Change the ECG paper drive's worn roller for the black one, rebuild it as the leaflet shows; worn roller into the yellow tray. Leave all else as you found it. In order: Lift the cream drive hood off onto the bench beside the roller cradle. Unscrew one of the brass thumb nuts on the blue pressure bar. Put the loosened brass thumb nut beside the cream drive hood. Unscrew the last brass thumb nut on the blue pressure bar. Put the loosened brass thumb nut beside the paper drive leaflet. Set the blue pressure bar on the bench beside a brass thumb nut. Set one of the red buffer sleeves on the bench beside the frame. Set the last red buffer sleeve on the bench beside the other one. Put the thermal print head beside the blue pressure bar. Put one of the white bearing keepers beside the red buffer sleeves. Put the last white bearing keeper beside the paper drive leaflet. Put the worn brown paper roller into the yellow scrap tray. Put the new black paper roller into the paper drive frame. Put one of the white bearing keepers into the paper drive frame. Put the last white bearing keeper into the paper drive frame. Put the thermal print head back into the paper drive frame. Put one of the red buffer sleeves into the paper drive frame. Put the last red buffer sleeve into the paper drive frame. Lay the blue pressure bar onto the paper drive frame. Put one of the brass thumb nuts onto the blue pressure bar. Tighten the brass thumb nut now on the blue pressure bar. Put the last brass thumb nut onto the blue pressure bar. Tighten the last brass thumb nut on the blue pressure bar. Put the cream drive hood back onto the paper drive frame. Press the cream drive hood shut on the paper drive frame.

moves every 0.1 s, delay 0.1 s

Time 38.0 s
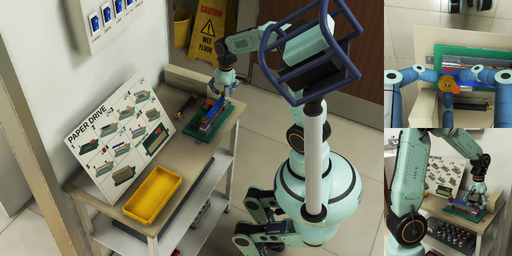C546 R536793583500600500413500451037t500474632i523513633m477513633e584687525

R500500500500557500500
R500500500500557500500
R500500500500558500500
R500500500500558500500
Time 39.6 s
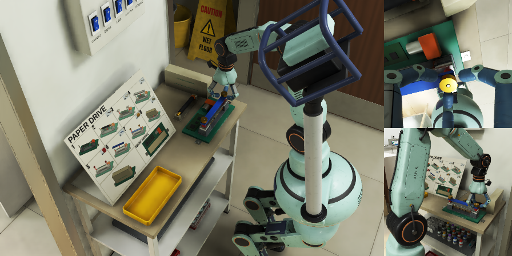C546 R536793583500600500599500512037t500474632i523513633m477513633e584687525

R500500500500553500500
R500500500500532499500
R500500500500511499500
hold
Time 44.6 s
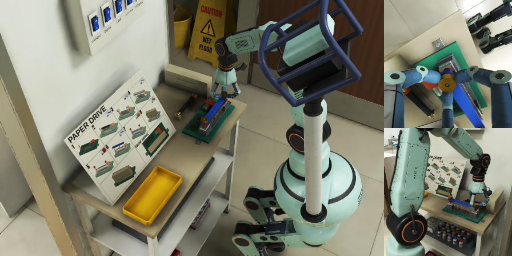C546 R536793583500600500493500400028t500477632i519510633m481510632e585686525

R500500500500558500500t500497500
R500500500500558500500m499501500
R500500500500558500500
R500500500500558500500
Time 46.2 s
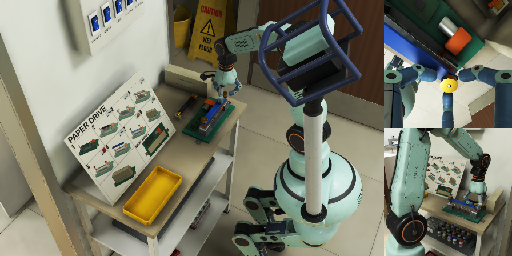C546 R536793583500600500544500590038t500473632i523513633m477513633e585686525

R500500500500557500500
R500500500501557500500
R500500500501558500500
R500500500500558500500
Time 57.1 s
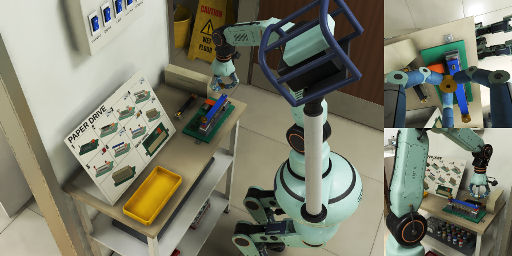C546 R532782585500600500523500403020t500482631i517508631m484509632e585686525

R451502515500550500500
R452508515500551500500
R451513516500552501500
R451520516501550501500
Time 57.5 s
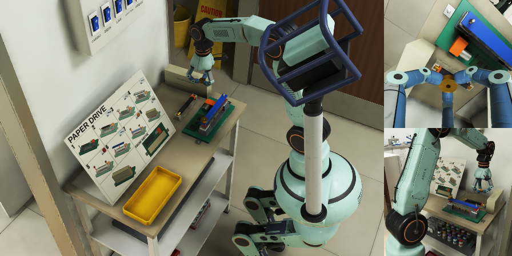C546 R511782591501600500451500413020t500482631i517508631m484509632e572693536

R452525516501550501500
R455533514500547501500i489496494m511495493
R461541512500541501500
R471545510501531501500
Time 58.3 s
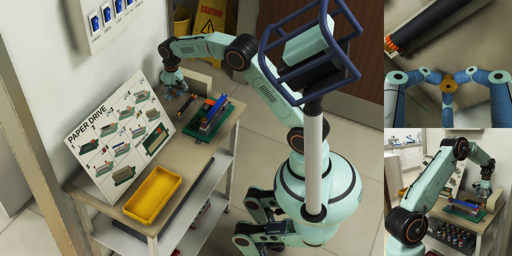C546 R482810601501600500400501500020t500482631i517509632m484508632e547717552

R501504500
hold
R500500500
hold
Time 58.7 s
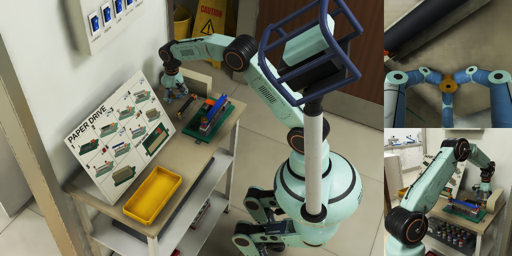C546 R482813601500600500400500500020t500482631i517509632m484508632e546718553

Rt500503498i494498497m506497497
R500499500t500500501i499500500m501500500
Rt500498500i502501500m499501500
R500499500t500496500i503502500m497502500
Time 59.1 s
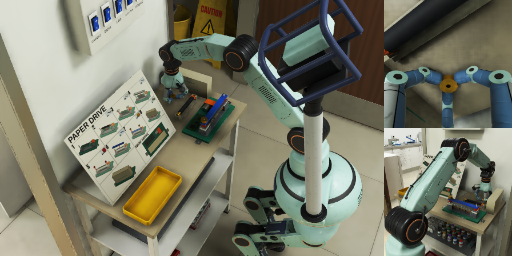C546 R482813601500600500400500500023t500481632i517509632m483509633e546718553

R500494500t500492500i506504499m494504499
R500484500i506504500m494504500
R501471498500504500500i503502500m496503500
R504459494500511500500i501501501
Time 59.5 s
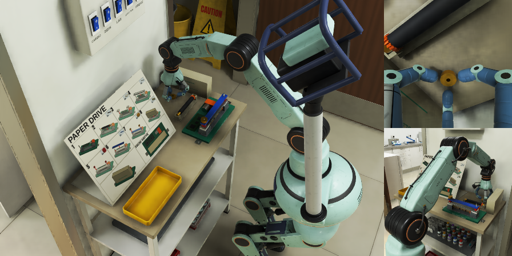C546 R482808601500600500400500500037t500474632i523513632m477513632e547717552

R508452486500522500500
R513450478500536500500
R517456472500546500500
R519468470499550499500
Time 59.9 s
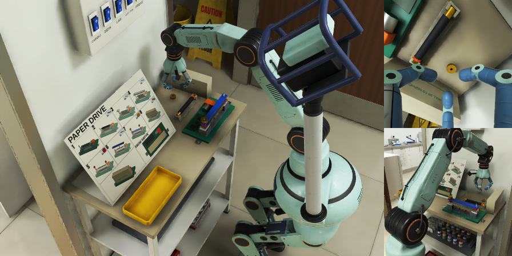C546 R486787594499600501409499541039t500473632i524513633m476514632e554707545

R519475469499553499500
R519481469500553500500
R519486469500552500500
R519489469499552499500
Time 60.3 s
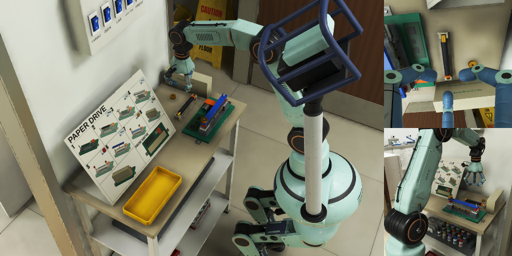C546 R495777580499600501466499594039t500473632i524513633m476514632e565696535

R519492469499552499500
R519495469499552500500
R519497468499553500500
R519500469499553500500
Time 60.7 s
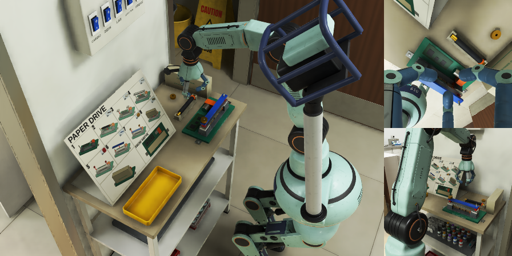C546 R503774566499600500543500590039t500473632i524513633m476514632e576689527

R519504469500553500500
R519507469500553500500
R518514470499550499500
R516523474499544499500
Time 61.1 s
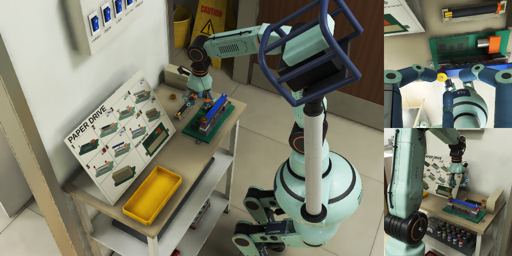C546 R511777552499600501595500532039t500473632i524513633m476514632e586686521

R511529482500532500500
R506531491500515500500
R502528498499504500500
R500520500
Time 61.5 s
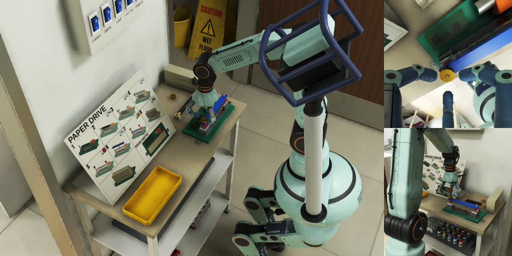C546 R515789545500600500600500494039t500473632i524513633m476514632e588685520

R500511500
hold
hold
hold
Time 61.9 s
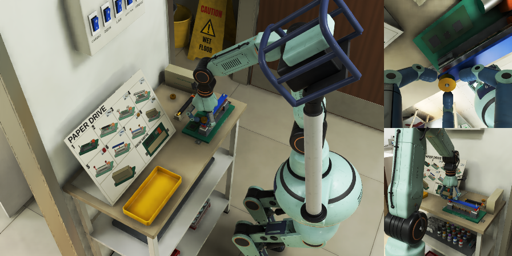C546 R515793546500600500600500494039t500473632i524513633m476514632e585686521

Rt500506500i491495500m509495500
hold
Ri495497499m504498500
Rt500502501i496498500m503498500
Rt500502501i499500500m500499500
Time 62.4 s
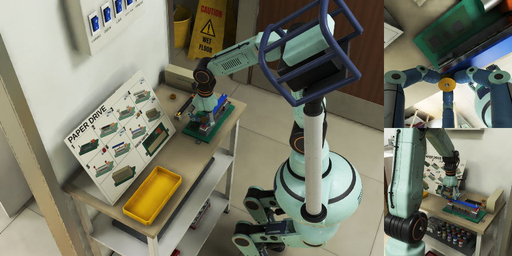C546 R515793546500600500600500494024t500479633i516509633m483510633e585686521

Rt500499500i499499499m501499499
Rt500503497i493496495m507496496
Rt500507494i487493490m512493491
Rt500507495i489493492m511494492
Rt500506497i490494494m510495494
R499499500500487500500t500507496i489493493m511494493
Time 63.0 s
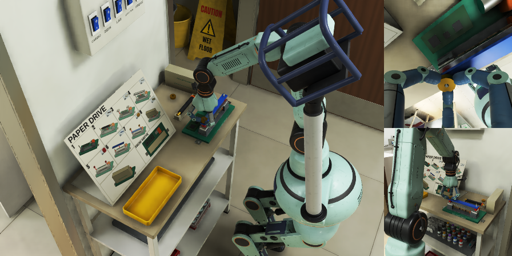C546 R515794546500600500600500494020t500480631i515509631m485509631e585686521

R499499500500464500500t500508496i488492492m512493492
R498499500500448500500t500509494i486491489m514492490
R498499500500442500500t500509495
R498499499500441500500
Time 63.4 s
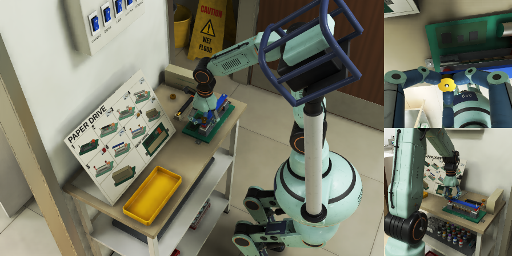C546 R515794546500600500587500549020t500481631i514509632m485509631e585686521

R499499499500441500500i487491490
R499499499500442500500i487490490
R499499499500441500500
R500499499500442500500
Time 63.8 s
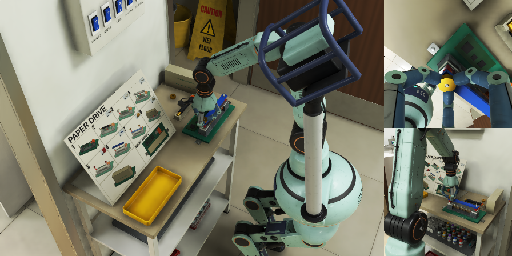C546 R515794546500600500516500599020t500481631i514509632m486509631e585686521

R500499499500443500500
R500499499500442500500
R501499499500442500500
R501499499500441500500
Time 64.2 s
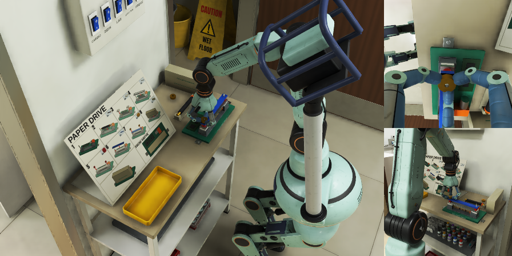C546 R514794546500600501435499576020t500481631i514509632m486509631e585686521

R501499499500441499500
R501499499500442499500
R501499500500442500500
R502499500500441500500
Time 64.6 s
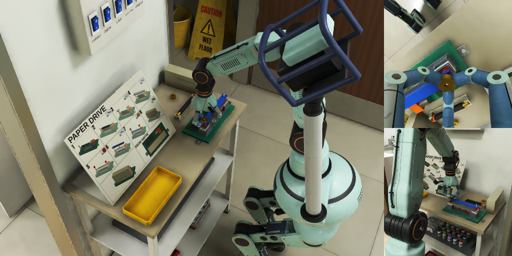C546 R514794546500600500400500498020t500481631i515509632m486509631e585686521

R502499500500442500500
R501499501500442499500m512491491
R501499501500443500500
R501499501500442500500
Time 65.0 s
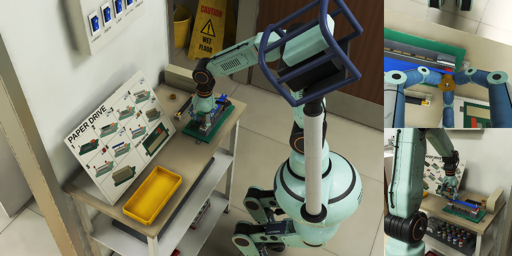C546 R515794545500600500438500422020t500481631i515509632m486509631e585686521

R501498502500441500500
R500499502500442500500
R500499502500442500500
R500499502500442500500
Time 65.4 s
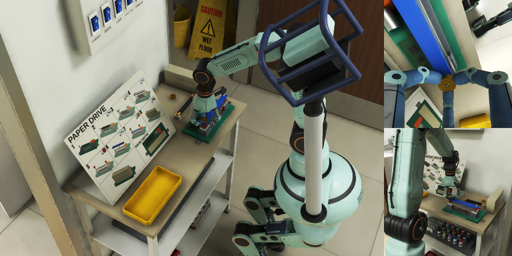C546 R515793545500600500521500402020t500481631i515509632m486509631e585686521

R499499502500441500500
R499498501500456500500
R499499501500479500500
hold
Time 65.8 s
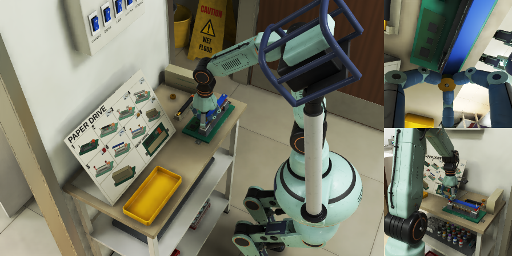C546 R515793545500600500581500441020t500481631i514509632m486509631e585686521

hold
R498499501500502500500t500506496i490492492m510493493
R498499501500508500500t500502499i496497498m504497498
R498499501500526500500t500499500i501500500m499500500
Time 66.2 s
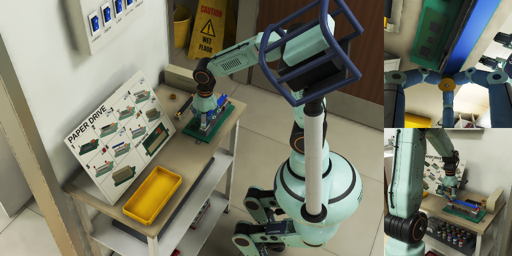C546 R515793545500600500580500441020t500481631i515509632m486509632e585686521

R499499501500544500500t500497500i502502500m497501500
R499499501500555500500t500495500i503502500m496501500
R499500501500557500500t500493501i507504500m493503500
R500500500500559500500t500496501i506503500m493503500
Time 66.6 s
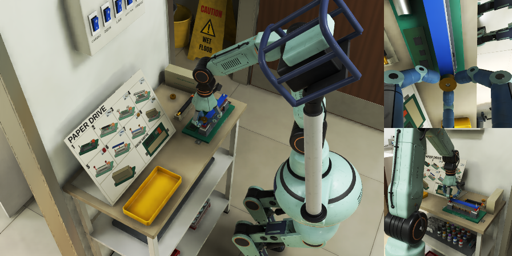C546 R515793546500600500526500403028t500476632i518511632m482511632e585686521

R500500500500558500500m496502500
R500500500500557500500i501501500
R500500500500557500500
R500500500500557500500
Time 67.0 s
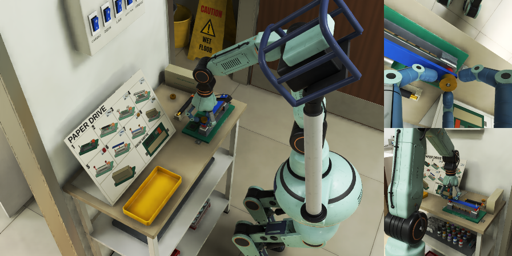C546 R515793546500600500442500418038t500473632i523513632m477513632e585686521

R500500500500558500500
R500500500500558500500
R500500500500557500500
R500500500500556500500
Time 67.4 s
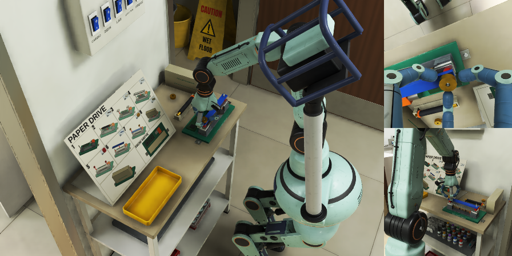C546 R515793546500600500400500494038t500473632i523513632m477513632e585686521

R500500500500557500500
R500500500500557500500
R500500500500557500500
R500500500500558500500
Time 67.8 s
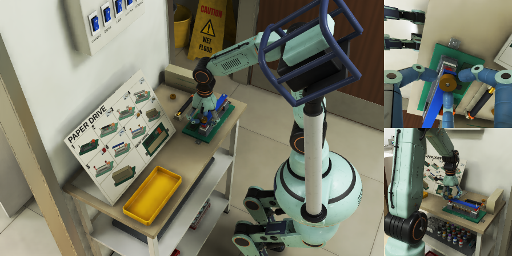C546 R515793546500600500431500572038t500473632i523513632m477513632e585686521

R500500500500558500500
R500500500500557500500
R500500500500557501500
R500500500500558501500
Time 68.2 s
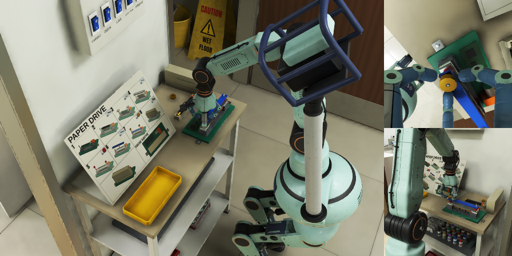C546 R515793546500600500511500599038t500473632i523513632m477513632e585686521

R500500500500558500500
R500500500500557500500
R500500500500558500500
R500500500500558500500
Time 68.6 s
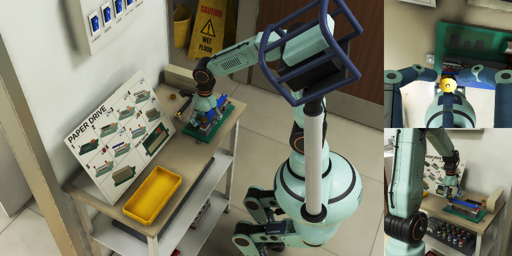C546 R515793546500600500584500554038t500473632i523513632m477513632e585686521

R500500500500553500500
R500500500500532500500
R500500500500512500500
hold
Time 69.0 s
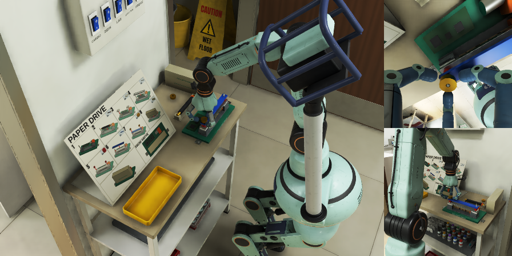C546 R515793546500600500600500495038t500473632i523513632m477513632e585686521

hold
Rt500506500i495497500m505497500
Ri492495500m509495500
Ri496497500m504498500
Rt500503500i496497500m504497500
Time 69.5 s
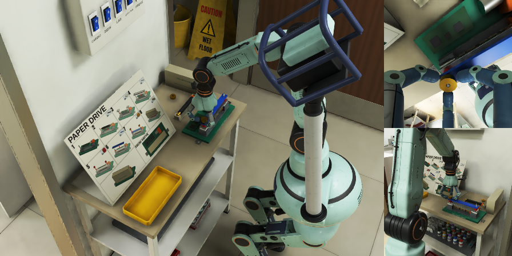C546 R515793546500600500600500494029t500478632i519511633m481511633e585686521

Ri500500499m499500500
R500500500t500503500i500500499
Rt500500499i497499499m503499499
Rt500503498i492496497m508496496
Rt500506496i489493493m512493493
Rt500507495i488493492m512493492
R499500500500496500500t500507496
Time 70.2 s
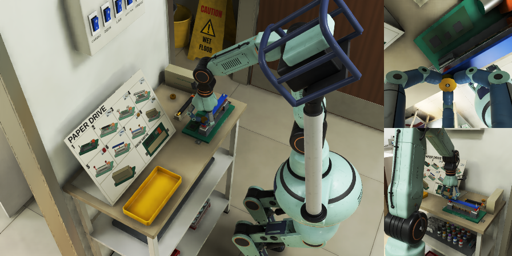C546 R515793546500600500600500494021t500481632i516509632m484509632e585686521

R500499500500476500500m510494493
R500499500500454500500
R500500500500445500500t500506496i490493493
R500499499500442500500
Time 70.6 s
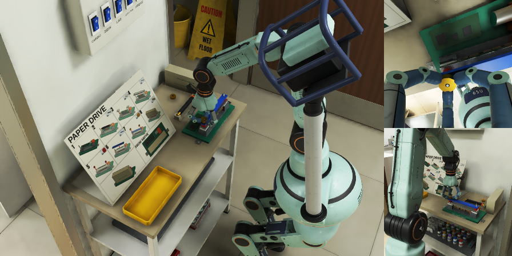C546 R515793546500600500595500530021t500482632i515509632m484509632e585686521

R500499499500442500500
R500500499500443500500
R500499499500443500500
R501499499500442500500
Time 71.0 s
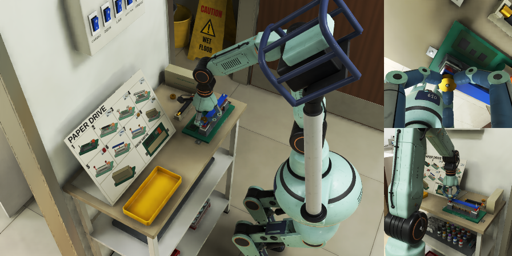C546 R515793546500600500538500593021t500482631i515509632m484509632e585686521

R501499499500442500500
R501499499500443500500
R501499500500443500500
R501499500500443500500
